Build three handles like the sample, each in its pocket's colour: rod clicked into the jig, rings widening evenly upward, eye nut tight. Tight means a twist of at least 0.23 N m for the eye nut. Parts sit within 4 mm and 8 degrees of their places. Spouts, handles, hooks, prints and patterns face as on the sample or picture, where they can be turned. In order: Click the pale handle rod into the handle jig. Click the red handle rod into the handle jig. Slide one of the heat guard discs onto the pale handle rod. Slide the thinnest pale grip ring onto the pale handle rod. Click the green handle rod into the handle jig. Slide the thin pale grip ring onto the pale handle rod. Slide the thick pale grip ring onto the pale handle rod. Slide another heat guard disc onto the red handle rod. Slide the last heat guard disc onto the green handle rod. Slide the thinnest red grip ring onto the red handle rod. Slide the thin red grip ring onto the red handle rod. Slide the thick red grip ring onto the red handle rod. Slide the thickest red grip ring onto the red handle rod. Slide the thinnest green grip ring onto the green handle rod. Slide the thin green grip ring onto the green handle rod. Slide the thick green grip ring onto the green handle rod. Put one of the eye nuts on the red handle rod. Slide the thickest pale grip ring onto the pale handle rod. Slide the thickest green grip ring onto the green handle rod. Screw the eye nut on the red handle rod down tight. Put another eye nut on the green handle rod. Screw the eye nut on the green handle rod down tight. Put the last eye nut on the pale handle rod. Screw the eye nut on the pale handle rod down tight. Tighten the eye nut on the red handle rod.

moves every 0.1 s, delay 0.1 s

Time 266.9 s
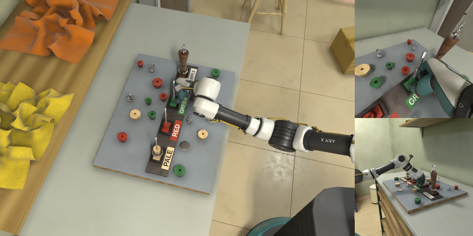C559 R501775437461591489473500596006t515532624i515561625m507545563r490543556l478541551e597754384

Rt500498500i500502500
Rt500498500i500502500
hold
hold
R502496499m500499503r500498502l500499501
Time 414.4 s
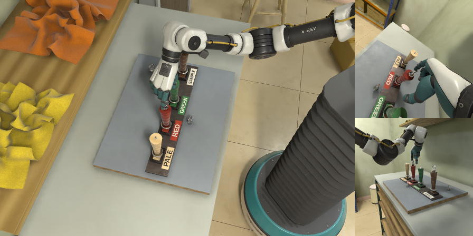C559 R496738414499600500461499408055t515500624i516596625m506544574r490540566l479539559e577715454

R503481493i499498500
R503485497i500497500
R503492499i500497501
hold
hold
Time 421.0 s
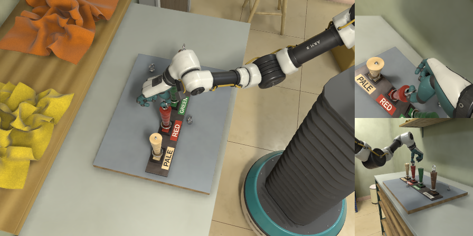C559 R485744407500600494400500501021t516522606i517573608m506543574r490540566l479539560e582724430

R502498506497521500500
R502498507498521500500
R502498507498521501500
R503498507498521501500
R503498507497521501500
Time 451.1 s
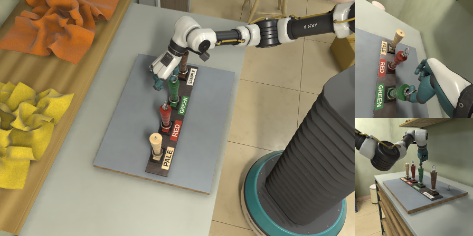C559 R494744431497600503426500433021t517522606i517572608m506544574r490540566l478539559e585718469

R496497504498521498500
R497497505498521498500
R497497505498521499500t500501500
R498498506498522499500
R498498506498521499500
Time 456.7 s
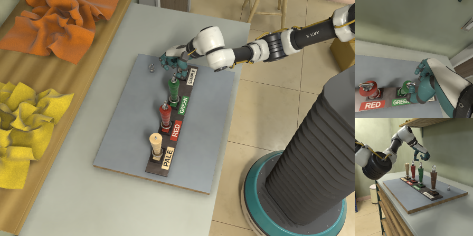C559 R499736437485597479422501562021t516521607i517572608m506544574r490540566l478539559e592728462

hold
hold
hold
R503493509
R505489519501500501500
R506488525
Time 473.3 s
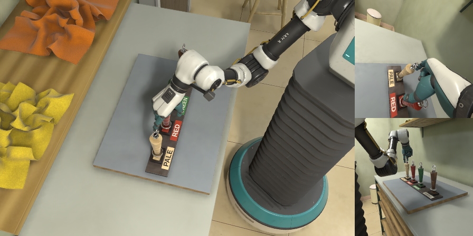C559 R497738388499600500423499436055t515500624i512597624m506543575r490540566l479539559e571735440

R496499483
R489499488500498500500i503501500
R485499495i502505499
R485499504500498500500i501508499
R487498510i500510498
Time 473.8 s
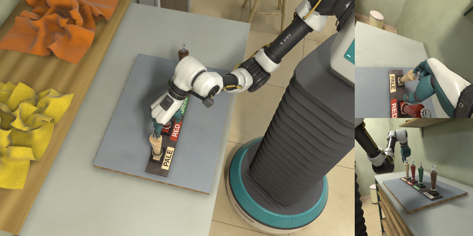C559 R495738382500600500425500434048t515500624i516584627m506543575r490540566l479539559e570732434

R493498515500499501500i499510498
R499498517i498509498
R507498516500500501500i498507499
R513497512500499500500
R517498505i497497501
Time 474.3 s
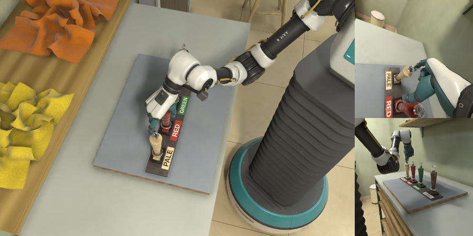C559 R493739388499600499427499432056t515500624i518600624m506543575r490540566l479539559e567732441

R518498497i497492502
R515498489500499500500i498489502
R511498484i501487503
R503499482500497500500i504489502
R496499483
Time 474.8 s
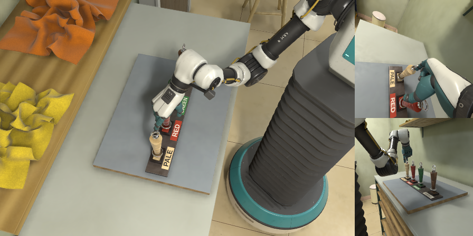C559 R498738387499600499427499432053t515500624i512593625m506543575r490540566l479539559e570734440

R488499489i503501500
R484499497500498500500i502506500
R484500506i501508500
R488499512500499500500i500509499
R495499516500499500500i498509499
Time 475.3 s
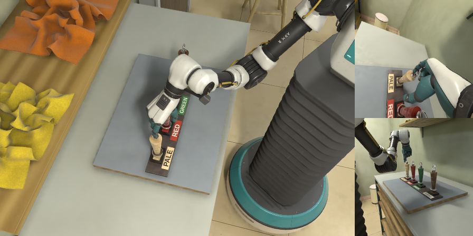C559 R493739383500600500430499429049t515500624i517586626m506543575r490540566l479539559e567731437

R502498517i498507499
R509498515i498504499
R514498510500500500500i497499500
R517498503501499500500i497495501
R517498496i497491502
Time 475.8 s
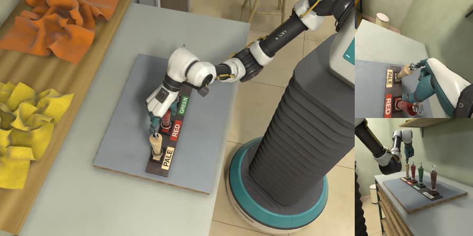C559 R493739389500600499431499428057t515500624i516603624m506543575r490540566l479539559e566732445

R514498488500499500500i499488502
R509498483500498500500i502487503
R502499482500497500500i504491502
R494499484500497500500
R487499491i503503500
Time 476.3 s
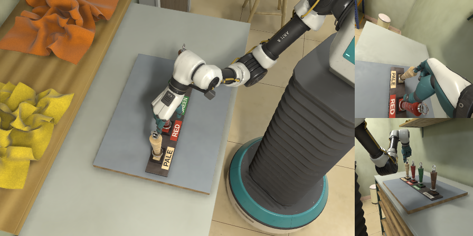C559 R497739386500600500432500427049t515500624i513586626m506543575r490540566l479539559e569733439

R483499500i502507499
R485499508500499500500i501509499
R489499513i499510498
R497498517500499501500i498509498
R504498517500499501500i498506499
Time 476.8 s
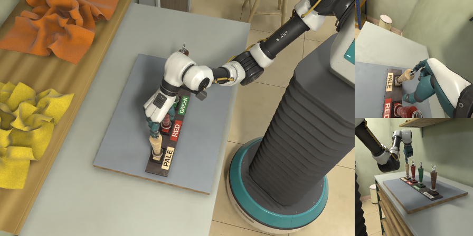C559 R491739385500600500434500425051t515500624i519591626m506543575r490540566l479539559e565730440

R511498513
R515497508500500500500i497498500
R517497501500499500500i496493501
R517498494i497490502
R513498487500498500500i500487503
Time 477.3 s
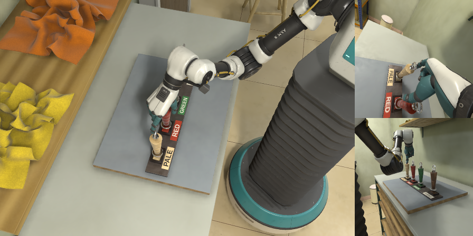C559 R494739390500600500435500424058t515500624i513604623m506543575r490540566l479539559e566732447

R508498482i503487503
R499499482i504493502
R492499485500498500500
R489499492i503504500
R490499497500498500500i501508499
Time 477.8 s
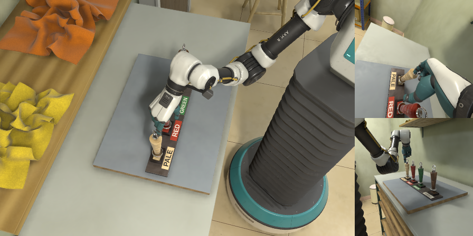C559 R496739384500600500437500423048t515500624i515584627m506543575r490540566l479539559e567732439

R493499501i500510499
R497498500500499501500i499510499
R502495497500499501500i499510498
R505491492i498510498
R506485492i498507498
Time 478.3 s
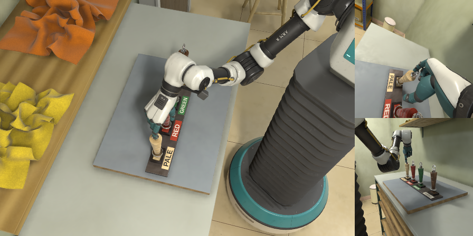C559 R493739383500600500439499421052t515500624i517591626m506543575r490540566l479539559e565730438

R505481494i499499500
R503485497i500496501
R502492499
R502497500
hold
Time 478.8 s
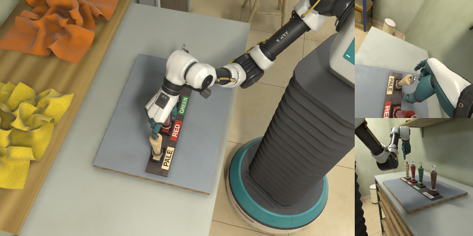C559 R494733381499600500439499421053t515500624i515594625m506543575r490540566l479539559e564728435

hold
R502498499500497500500t501505497i500492493
R502498499501494501500t501510491i500488487
R501497499502489502500t501513483i501488483
R500498499502485503500t500510486i501490489
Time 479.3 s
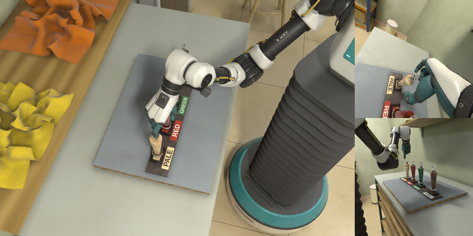C559 R494733381499600500443500418038t516509619i515582615m506543575r490540566l479539559e564728435

R499499498502482504500t499509493i500497497
R498501498501481504500t499501500i500499499m500500499l500500499
R498501497501481504500t500501498i500497499m499500500l500499500
R498502497501481504500t501501498
R498502496501481504500
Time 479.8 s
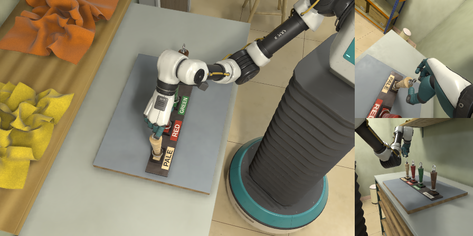C559 R492734379492600502472499404026t516518608i516574608m506543574r490540566l478539559e560725436

R498502496500481504500t500501499i500499500
R498502496500481504500t500503499i501497499m501500498r500501499l501501499
R498503497500481504500t499500500i500499500m501500500r499500500l501501500
R497502497500481503500t500502500i500497500m500500498r500500499l500501499
R497501497500481503500t500499500i500500501m500500501r500500501l500500501
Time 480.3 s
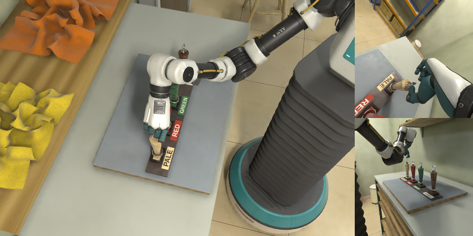C559 R490736378485599499505499400022t516520606i517571607m506543574r490540565l479539559e557722436

R497501497499482504500t501501500i500502500
R498502497499481504500
R498502497499481504500
R498501497499481504500
R499502498498482504500
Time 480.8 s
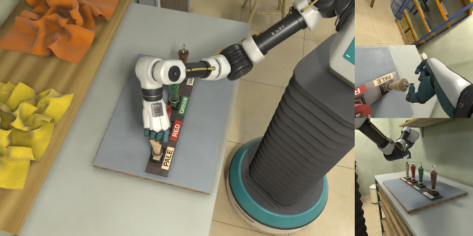C559 R488738376481598492538500407021t517521606i517573607m506543574r490540566l479539560e553716434

R500502499498483503500
R500501500499487502500
R501500500499491502500
hold
hold
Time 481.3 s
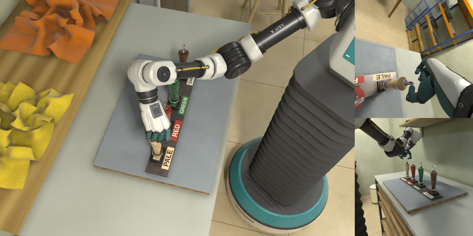C559 R487739375479597484558500419021t517521606i517573607m506543574r490540566l479539560e550711431

hold
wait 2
R502503499
R502508499
R504510497
R505507495
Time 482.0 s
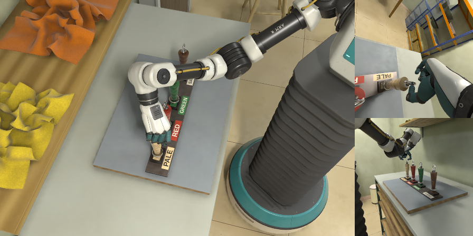C559 R487742375479597484558499419021t517521606i517573607m506543574r490540566l479539560e551711431

R507503492
R508500492
R507498491500501500500
R506498491501504500500
R503498492501509499500
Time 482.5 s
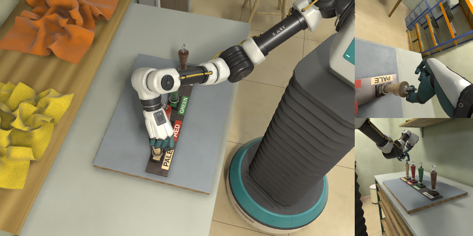C559 R490744371479597485557499418022t517521606i517573607m506543574r490540566l479539560e553713430

R501498494501513499500
R499498496501516498500t499500500
R498498497501518498500
R496497497501520498500t499501500
R496497497501520497500
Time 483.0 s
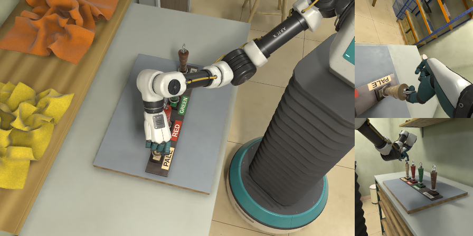C559 R489744369479597492535500406022t517521607i517573607m506543574r490540566l479539560e555716429

R496498498501520497500
R495498498501520497500
R495498498501521498500
R495497499500520498500
R495497500500520498500
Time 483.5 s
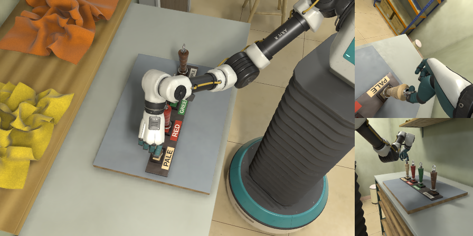C559 R486744369483599500500500400022t516520607i517573607m506543574r490540566l479539560e558719427

R495498500500520497500t500502499
R495498500500521497500
R495497501500521497500
R495497501499520498500t500502500
R495497502499520498500
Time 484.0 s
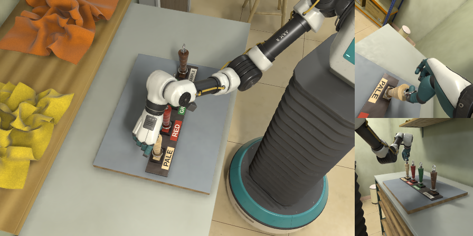C559 R483744370490599504466500406022t516521606i517573607m506543574r490540566l479539560e560721426

R496497502499520498500
R496498503499520497500
R496498503499521498500
R496497504499521498500
R496497504499520498500
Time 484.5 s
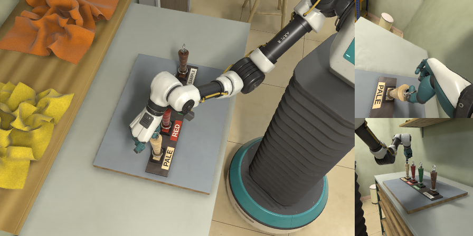C559 R481744371495600504436500423022t516521606i517573607m506543574r490540566l479539560e562722425

R496498504498520498500t500502500
R497497505498521498500
R497497505498521498500
R497498505498520499500
R498497506498520499500
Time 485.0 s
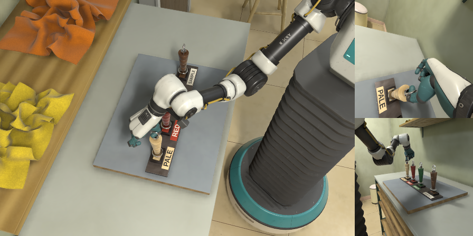C559 R479744374500600500414500449022t516521606i517573607m506543574r490540566l479539560e565723423

R498498506498521499500
R498498506498521499500t501502500
R499498507497520499500
R500498507497520499500
R500498507498521499500
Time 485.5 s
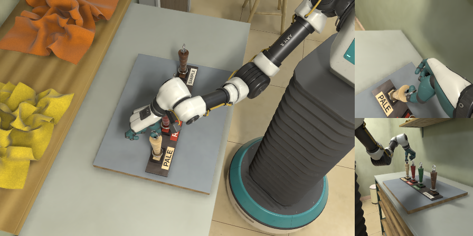C559 R478744376500600495402499481021t517522606i517573607m506543574r490540566l479539560e567724421

R500498507498521499500
R501498507498521500500
R501498507497521500500
R502498507497521500500
R502498507498521500500
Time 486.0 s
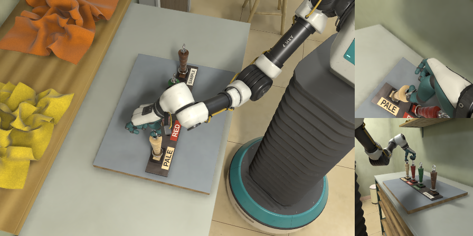C559 R478744379498599490401500516021t516522606i517573607m506543574r490540566l479539560e568724419

R503498507498521501500
R503498507498521501500
R503498507498521501500
R504498507498521501500t501500500
R504499507498521501500
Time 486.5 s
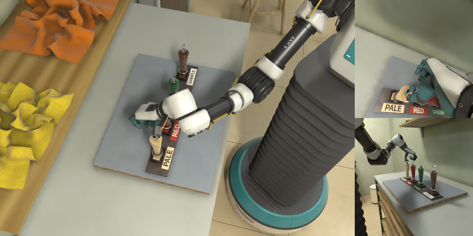C559 R479744382492599487413499549021t516522606i517573607m506543574r490540566l479539560e570723416

R505499507497521501500
R506498506498521501500t501500501
R506499505498522502500
R506499505498522502500
R507499504498521502500
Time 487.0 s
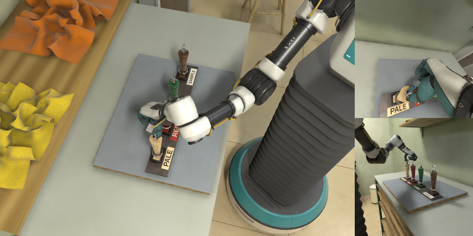C559 R480744384484598487435499576021t517521607i517573607m506543574r490540566l479539560e570721413

R507499504499521502500
R507499503499521502500
R507499503499521502500
R507499502499520502500t500500499
R505499502499514501500
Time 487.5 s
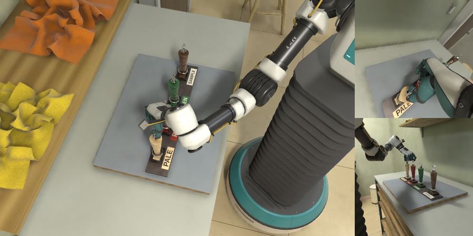C559 R483744386476597492464499593021t517521607i517573607m506543574r490540566l479539560e570718409

hold
R503499501
hold
hold
R500499500500494499500
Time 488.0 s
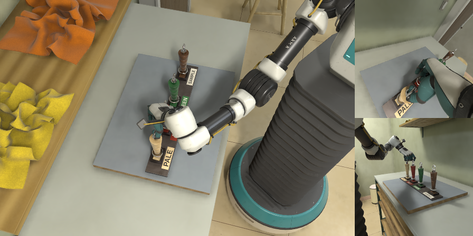C559 R483744386474596493471499596022t517521607i517573607m506543574r490540566l479539560e569716408

R497499499500486499500
R496499499499481500500
R496499498499482500500
R498498499500488500500
Rt499501500
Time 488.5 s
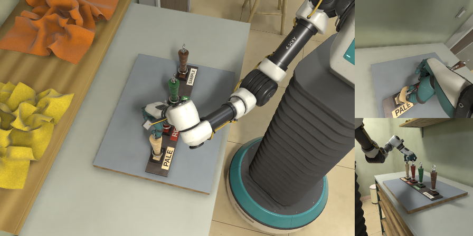C559 R482744385477596486448500586022t517521606i517573607m506543574r490540566l479539560e571721411

hold
hold
hold
R501498499500496500500
R500498498500492500500
R500498496499488500500
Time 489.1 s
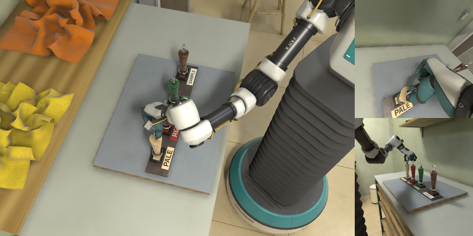C559 R481744385478597486445499584021t517521606i517573607m506543574r490540566l479539560e571722412

R501498494499486500500
R504498493500485500500t499500501
R506498491500486501500
R508497490500488501500t499499501
R509496491500490500500
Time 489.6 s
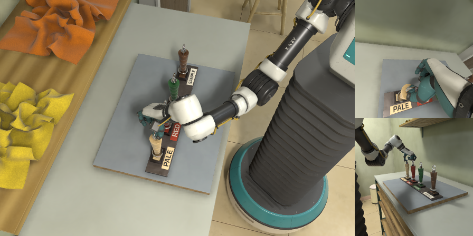C559 R482744382482597481428500569021t516522607i517573607m506543574r490540566l479539560e573725414

R507492493500494500500t500498500
R505487496
R504481497
R504479498
R504483498t501500500
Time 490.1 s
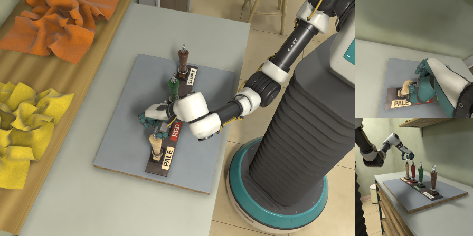C559 R484740379484596480421500562022t516521607i517573607m506543574r490540566l479539560e575725413

R503489499
hold
hold
hold
R503495508500499500500
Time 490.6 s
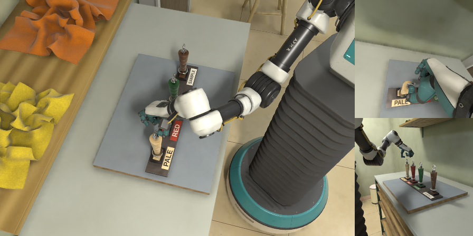C559 R485735378484596480421500562022t517521607i517573607m506543574r490540566l479539560e574724412

R506492519501498499500
R511493534502497498500
R514497546503496498500
R513504552503495498500
R510508549503494498500
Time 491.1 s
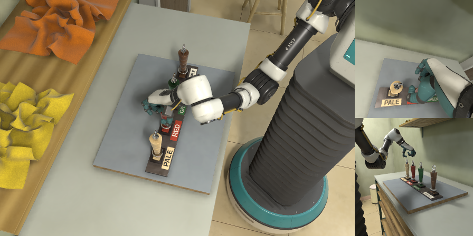C559 R488734391486597481419500559022t517521607i517573607m506543574r490540566l479539560e574729420

R507509537502494498500
R504508524502493498500
R503506512501493499500
R502505506501494500500
R502502502501496500500
